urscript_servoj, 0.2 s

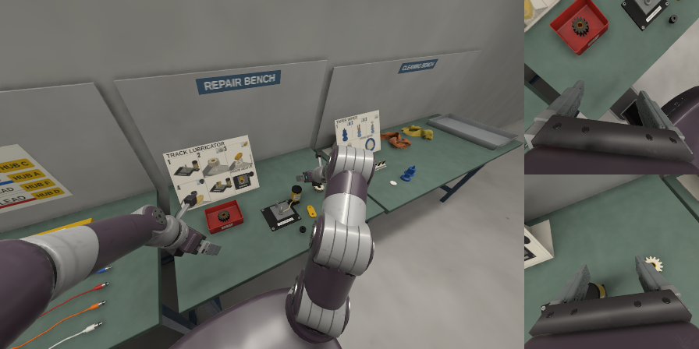R joints 43 22 32 86 90 22 66, 515 -497 140, 69 -13 -72, -19 -98 0, 82. L joints -21 -7 9 132 29 32 125, 327 25 225, 19 -35 -92, -80 -59 6, 94. Torso joints 712. Base. Camera 18 -35 735, 68 -30 -67, -40 -92 0
servoj([0.7437, 0.3892, 0.5635, 1.4939, 1.5680, 0.3753, 1.1545]) # right
rq_move(33) # right
servoj([-0.3650, -0.1297, 0.1563, 2.3000, 0.5060, 0.5548, 2.1868]) # left
rq_move(0) # left
set_torso([0.712])
set_base([0.000, 0.000, 0.0000])

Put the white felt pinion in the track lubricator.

servoj([0.8108, 0.4959, 0.5773, 1.3700, 1.6175, 0.3675, 1.1223]) # right
servoj([-0.3658, -0.1285, 0.1558, 2.2992, 0.5032, 0.5552, 2.1900]) # left
set_base([0.000, 0.000, 0.0001])
